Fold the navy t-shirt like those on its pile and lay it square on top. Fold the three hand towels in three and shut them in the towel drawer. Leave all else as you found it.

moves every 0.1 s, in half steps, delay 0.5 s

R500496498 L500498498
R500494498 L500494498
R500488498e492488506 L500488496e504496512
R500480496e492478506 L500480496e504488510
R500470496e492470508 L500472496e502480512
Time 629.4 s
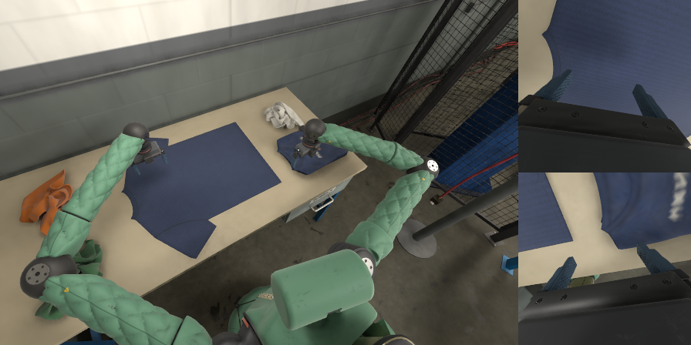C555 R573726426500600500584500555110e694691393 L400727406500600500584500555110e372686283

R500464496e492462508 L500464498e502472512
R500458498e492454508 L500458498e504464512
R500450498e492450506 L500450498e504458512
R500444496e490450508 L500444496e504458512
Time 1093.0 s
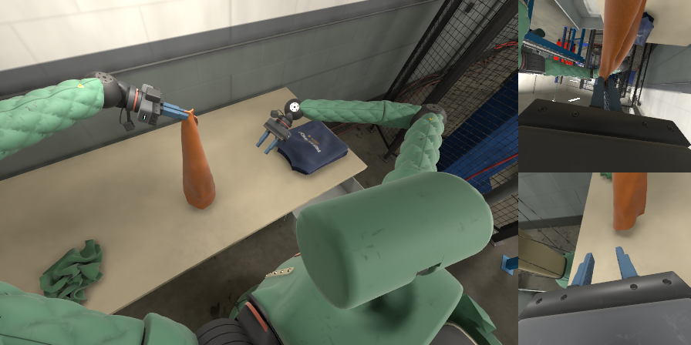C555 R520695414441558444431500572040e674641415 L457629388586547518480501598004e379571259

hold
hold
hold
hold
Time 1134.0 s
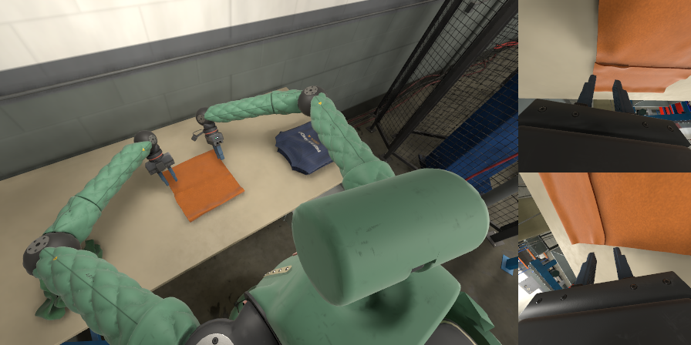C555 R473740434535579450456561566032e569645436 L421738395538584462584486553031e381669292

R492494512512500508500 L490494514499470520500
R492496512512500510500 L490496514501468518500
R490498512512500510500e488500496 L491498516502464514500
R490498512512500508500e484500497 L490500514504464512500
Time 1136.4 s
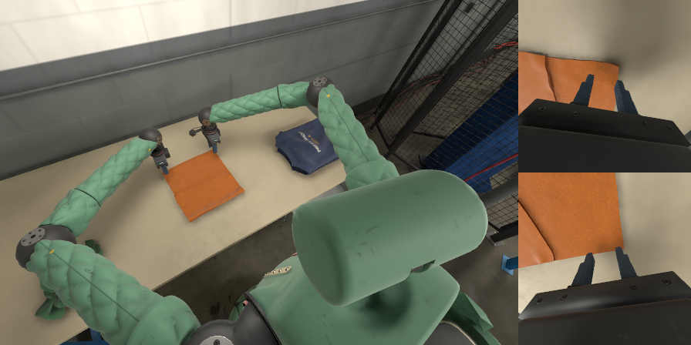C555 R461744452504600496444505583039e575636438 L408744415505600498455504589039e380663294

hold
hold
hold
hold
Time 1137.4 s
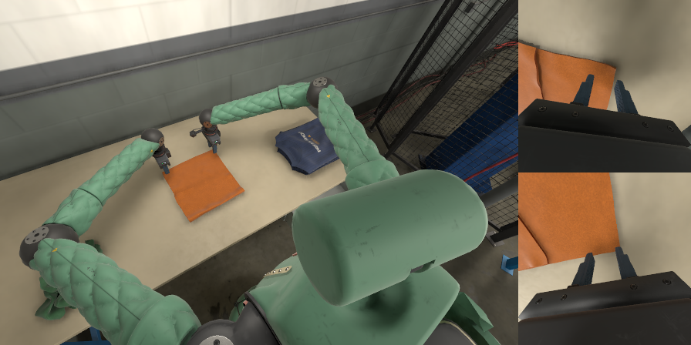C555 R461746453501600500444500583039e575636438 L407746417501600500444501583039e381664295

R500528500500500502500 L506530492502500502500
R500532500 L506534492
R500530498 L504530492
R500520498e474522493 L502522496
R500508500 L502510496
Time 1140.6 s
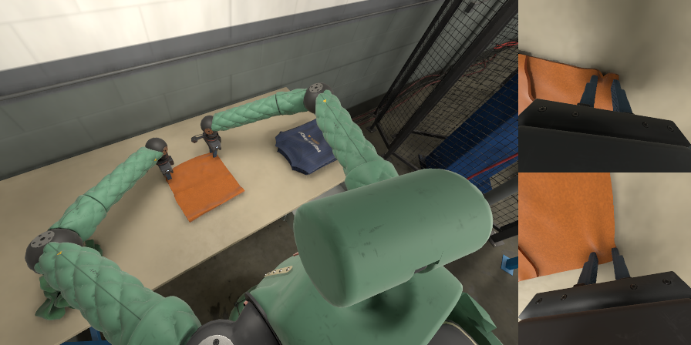C555 R461756453500600500445500583022e573642437 L409756414500600500444500583021e382669294

R506504494500500498493 L504504494500500500494
R506504494500500498493 L504502494500500500494
R506502494 L504504494
hold
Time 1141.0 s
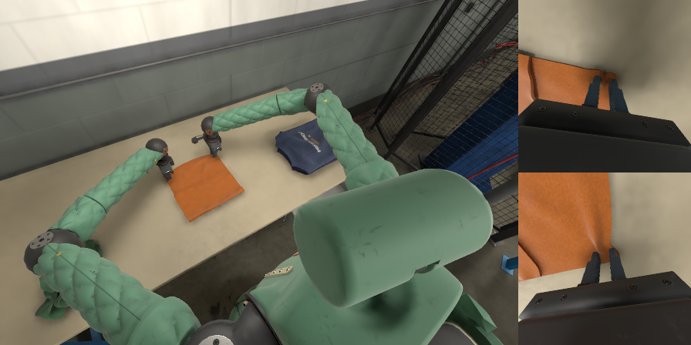C555 R461756452499600501445499583013e574642437 L409756413500600500444500583012e381669293

R504504496
R504504498
hold
hold
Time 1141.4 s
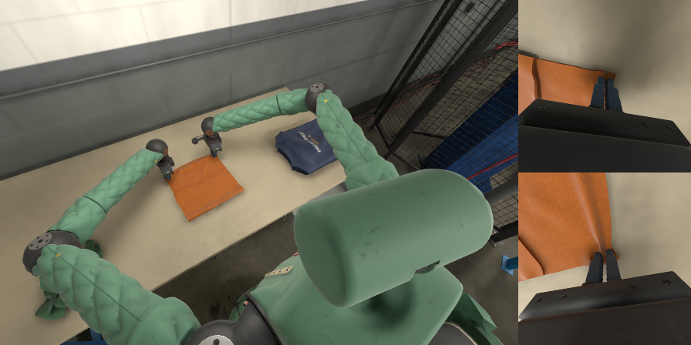C555 R462756451500600501444499583008e574642437 L410756413500600501445499583004e381669292

R506498494 L504498494
R508490492500500502500 L504492492500500502500
R512478488502500502500 L508480490502500504500
R513466484504500502500 L510466486502500504500
R513458480504500504500 L511458484502500504500
R513454482506500504500e508478502 L509456482504498506500
R515458483506500504500 L511460484
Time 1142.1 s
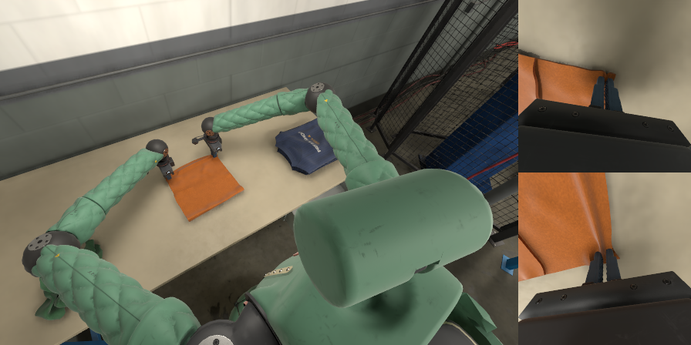C555 R462756450500600501444499583008e575642437 L410756412500600501445499583004e381669292

R511460484 L510462486504500504500
R512474486502500502500 L508474490
R508480490 L504480494500500502500
L504490496500500502500
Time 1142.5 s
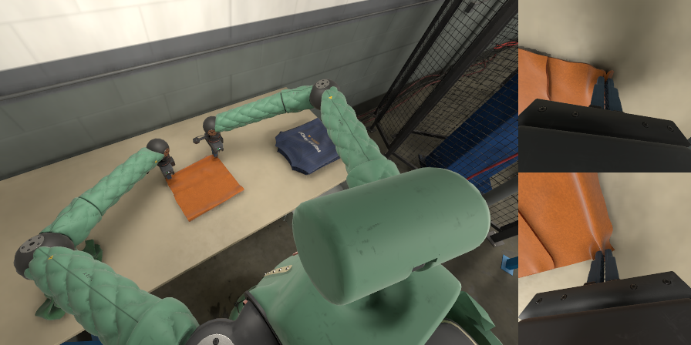C555 R464750447498600503444496583004e580638438 L412750410497600502445497583004e379666289

hold
hold
hold
hold
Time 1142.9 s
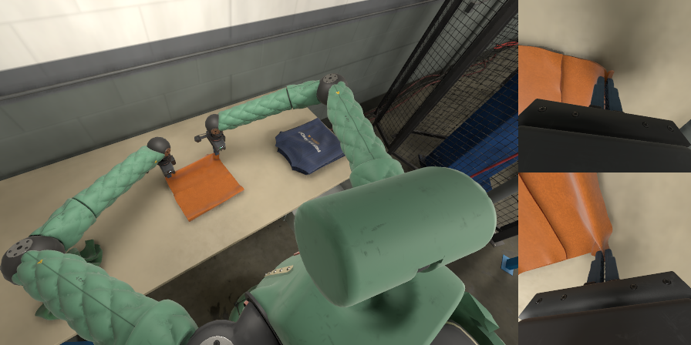C555 R467743444495600506444492583004e584632439 L414743407495600505444493583004e376662286

hold
hold
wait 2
R502492496502500502500 L502494496
R504488492504500502500 L504490492502500502500
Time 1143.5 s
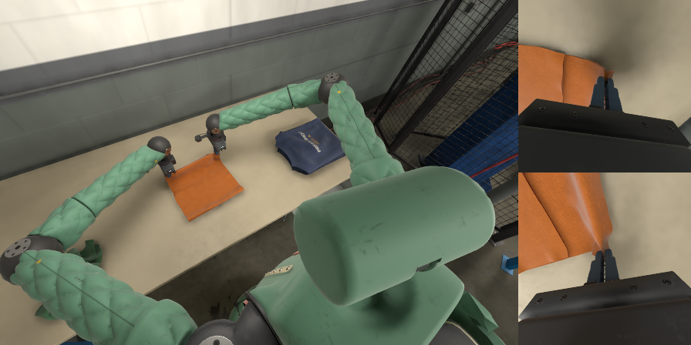C555 R467742444495600506445492583004e585632439 L414742407494600505444492583004e376661286

R510480488506500504500 L508482488504500504500
R513474482508500506500 L511476484506500508500
R517468475512500508500 L515468477510498510500
R521464469514500510500 L519466471512498512500
R525464463516500511500 L523468467512500512500
R527470461518500511500e520484499 L525472463512500514500
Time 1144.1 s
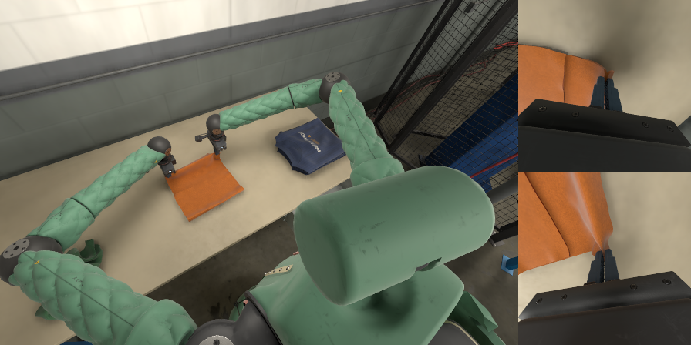C555 R467740443494600508445490583004e586631439 L414741406493600506444491583004e376661286

R529480459520500511500e518492499 L525480461515500516500e493498482
R529488459520500513500e518506499 L527490461517498515500
R530498455523500515500 L527496461519498517500
R532510453525500515500 L531510457519498519500
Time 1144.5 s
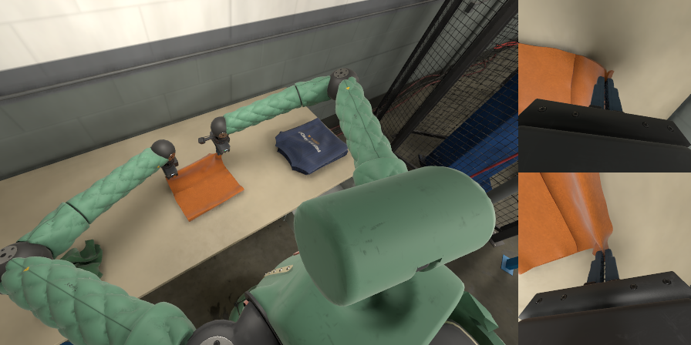C555 R471734438488598517446479581004e592627439 L418735401486598514445481581004e373658281

R532512453527500517500 L531508457521498521500
R532518453527500519500 L530516455521498521500
R532520455529500519500 L529518457523496521500e508530490
R532522455529500519500 L531522457523496521500e510532494
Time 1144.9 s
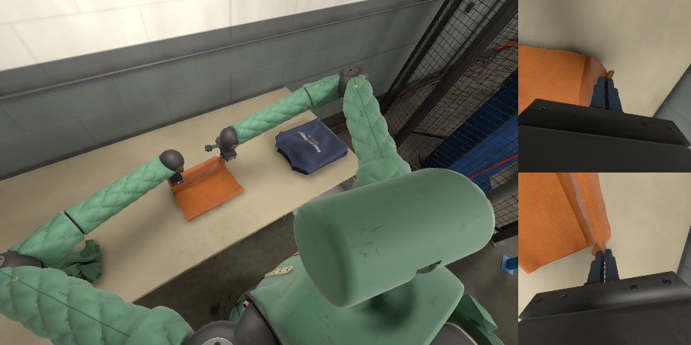C555 R477730429479592532449462577004e599624439 L423732393475594525447465578004e371657275

R529530457529500519500 L529526461525496519500e512538496
R529536459527500517500 L529534463523498519500e509516516
R521526469520500513500 L523526473517498515500e504454556
R513518482514500510500 L513516484510498510500e503402586
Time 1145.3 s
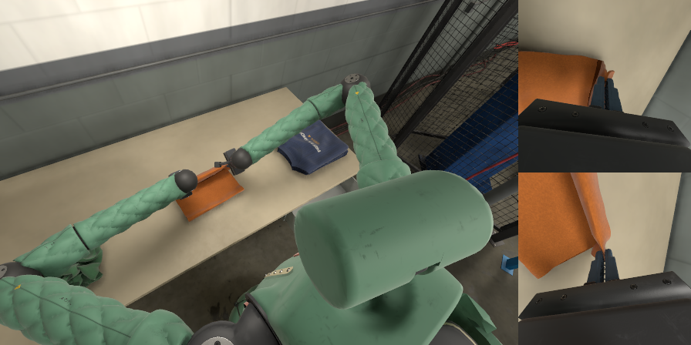C555 R484734419467581549455441567004e604631439 L430735384461584538453446570004e370662270

R510514488510500508500 L510512488506498506500e511386598
R510514486508500506500 L508512486506498506500e524386605
R510512486510500506500 L508510486506498506500e536394607
R511516482510500508500 L509516482508498508500e554402620
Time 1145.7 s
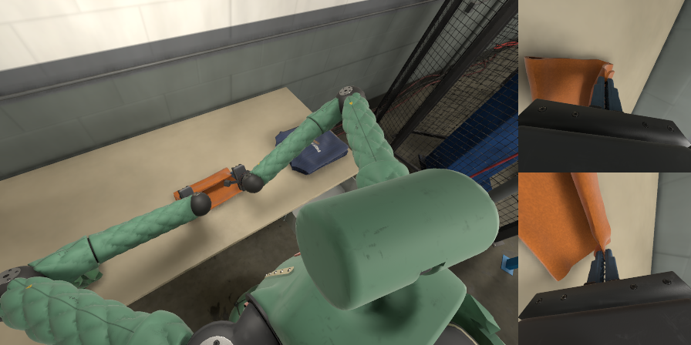C555 R489740411459567562463426556004e605644438 L435740377450572549459431560004e372667270

R511520482512500508500e504552490 L509518482508498510500e572412630
R509518484510500506500e514556488 L507516484506498508500e568438602
R508512490508500504500e516544489 L506510490504498504500e546468564
R504502494 Le523492529
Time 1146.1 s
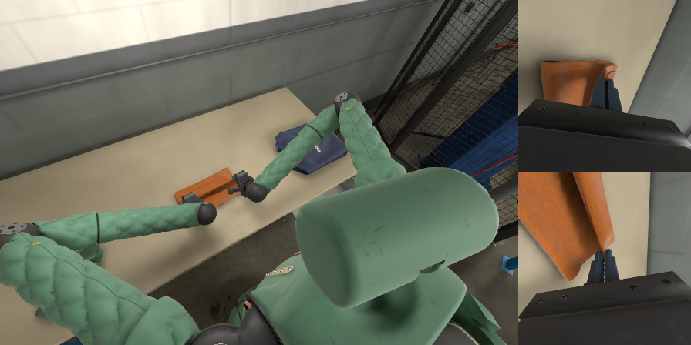C555 R492744408455558568468419548004e604650438 L438745374445564554464424553004e374645289

R500500494502500502500
L498498496500498500500
L500498496
hold
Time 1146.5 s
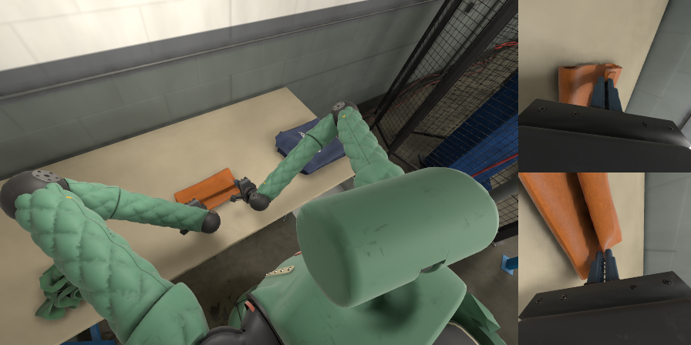C555 R494748405452552571471414543004e605660436 L439748371442557558468419548004e387627312

hold
R502496498
R502496498500500500516 L500498498500500500516
R500496496 L500496496
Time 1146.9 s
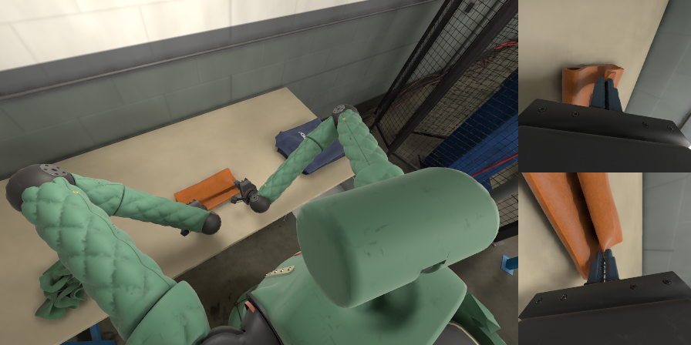C555 R494749404452549572473413541004e606663435 L439749370441557557468418547004e389626316

R500496496
L500496496
R502496496 L502496496
R502496494
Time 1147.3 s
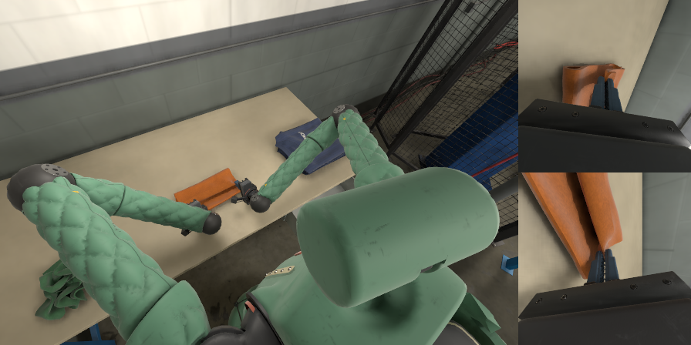C555 R494749405452549572473413541004e607663435 L440749370441557557468418548004e389626316

L502498496
L500498496
hold
hold
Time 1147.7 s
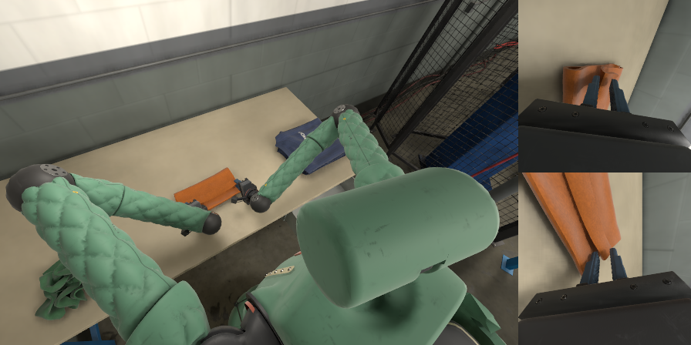C555 R494749404452549572473413541020e607663435 L440749370441557557468418548020e389626316

hold
hold
R502496494 L502498494
R506496490 L506496490
R509496482 L509496484498500500500
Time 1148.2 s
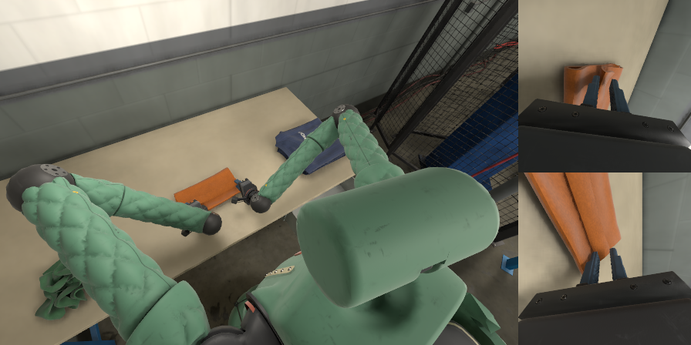C555 R495748404452549572473413541020e607663435 L440749370441557557468418548020e389626316

R515496475 L513496480
R519496469500500498500 L517496471498500498500e504504504
R521492465 L521494467496500498500
R521488463498500498500e500502500 L521490467494500496500
R521486465494500496504e500492502 L523488467494500496503
R519478465488500490500 L521484469490500492500e479502473
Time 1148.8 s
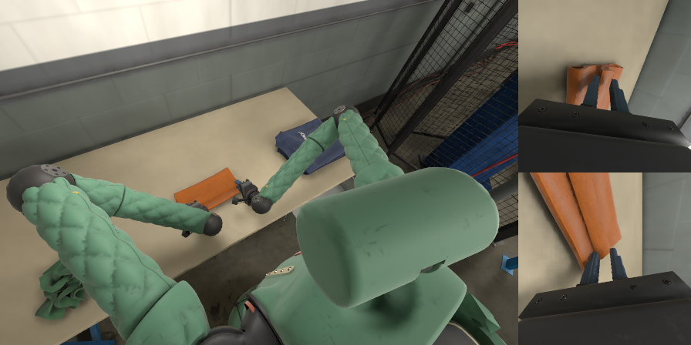C555 R495748403452549572473413541020e607664435 L441748369441557557468418548020e389626316

R517472465484500487504 L523480471486502488506
R511466468482500487500 L519474475486502486500e454510436
R507466474480500487503 L519470479484502487503
R499476480480500487500e504480502 L515474481484502487500e466504445
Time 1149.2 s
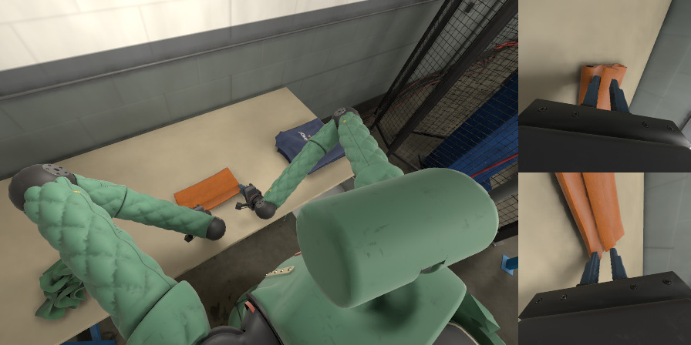C555 R500747396452550572472414542020e608666434 L445748363442559556467420550020e390626316

R498488488480500487500e498472506 L516476489484502487503e468504453
R496494492480500487500e496478502 L510486496483502485500e475502457
R492494494480500487505e494470506 L508492502485502484503e479504461
R494500494480500487500e494484502 L506498502485502484500e483504469
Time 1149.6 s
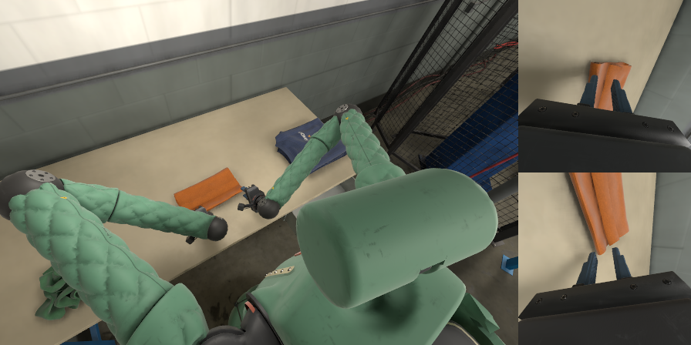C555 R504742389456562565465422551028e609661435 L450743357447569550461428558026e384626309

R492496496482500487503e494474506 L504498502485502484503
R492496498480500487500e492472504 L504496504487502484500
R490496498480500487500 L504496506487502484503
R490500500480500487500 L504500506485502484500
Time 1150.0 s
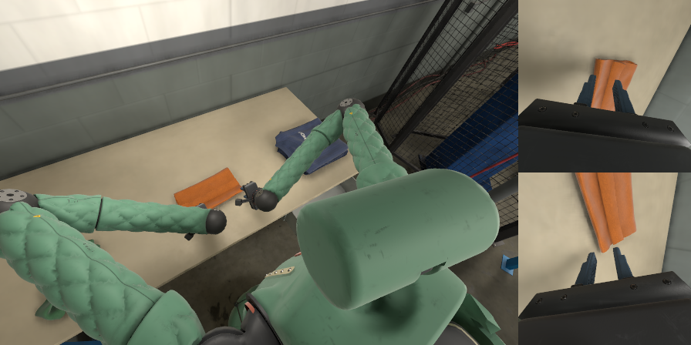C555 R503739386463575555458434562031e610656436 L453739355456580541455441567032e378626299

R488498502480500487505 L502496510485502482503
R486498504480500487500 L500498512485502482500
R482496509482500487500 L500498514485502484503
R482496511482500487500 L499498516487502484500
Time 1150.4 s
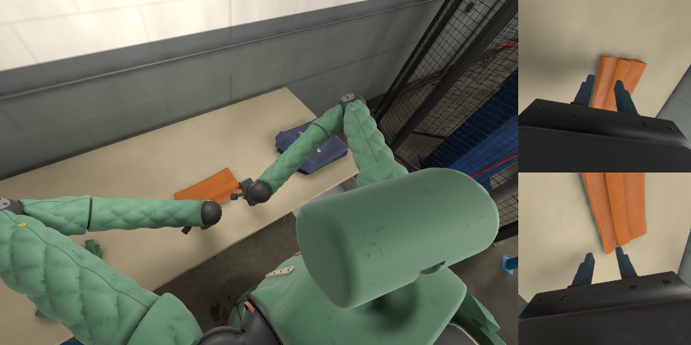C555 R502739386470584545453446570039e609651437 L454739355464587534451452573038e376625294

R480498513482500487504 L497496518487502484500
R480498513484500489500e478486503 L495496516488502486500e502490502
R480496513486500490500e478486503 L495498518490502488503e504490508
R484496513488500492500 L496498514492502490500
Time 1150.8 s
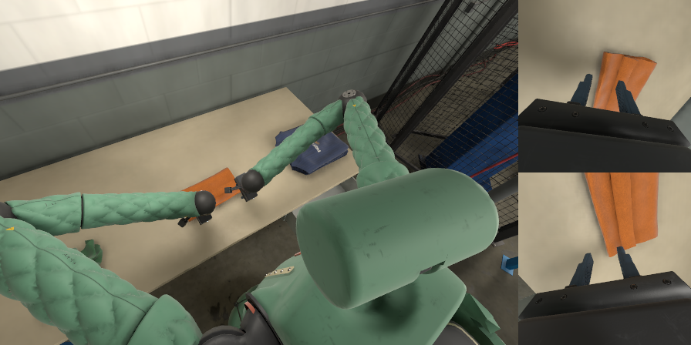C555 R499739387480594529448465578044e608647438 L454739358477594523447468578044e374622291

R488498508490500494500 L496498512494500492500
R492498506494500496500 L498496506496500494500
R496496502 L498498504
R498496500
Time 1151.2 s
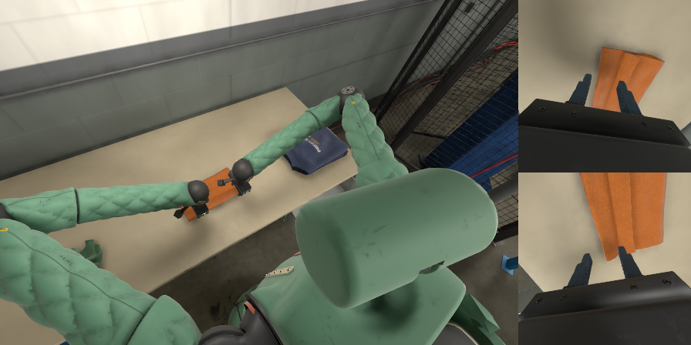C555 R495739390489598517445480581048e604644438 L454739362487598514445481581047e374620290

R500498498500500500500
R500498498
hold
R500498500500500500497 L500498498500500500496
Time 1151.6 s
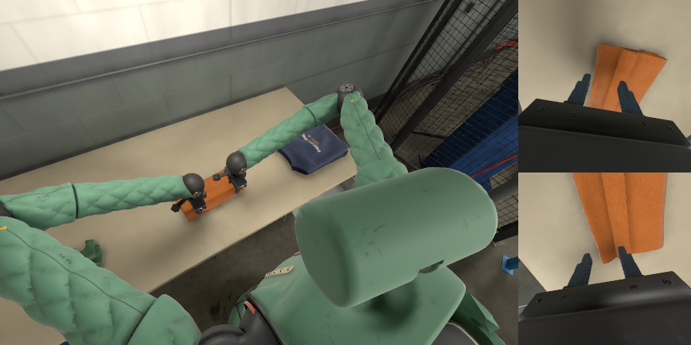C555 R492739392494599510445488582048e602642439 L453739365493599509445488582050e374619290

R496498506498500498500 L496498504498500500500
R490498514 L488498512496500498482
R483500527496500496486 L479500527494500496500
R477504539492500494470 L469502539494500494484
R474508545490500494500 L467506543492500494500e509510520
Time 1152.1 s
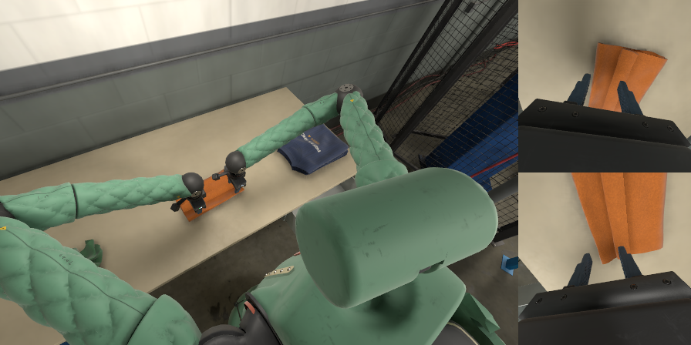C555 R492739392494599509444489582048e602642439 L453739366494599509445489583050e374619290

R472512547492500494492e472504501 L467512543492500494492e509514524
R472520545494500496500e468510499 L469520543494500496500e511524526
R473530539498500498495e468520497 L473530539496500498495e513532526
R483538525e474528497 L481538527e511536526
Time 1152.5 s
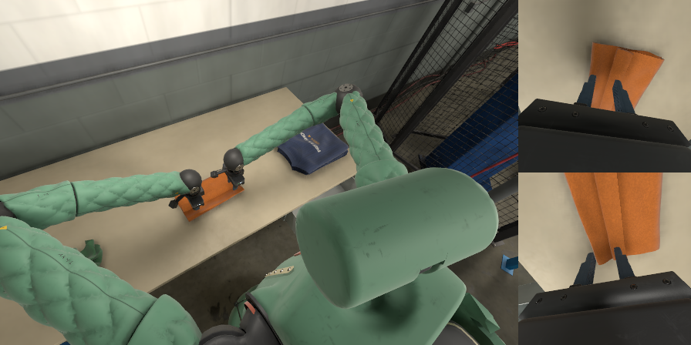C555 R489739396496600507444492583031e601642439 L450739369495600506445492583032e375619291

R492540510e478528497 L490540512e507536522
R498532500 L498534502e507530516
R502520496 L502520496
R502508496 L504508496
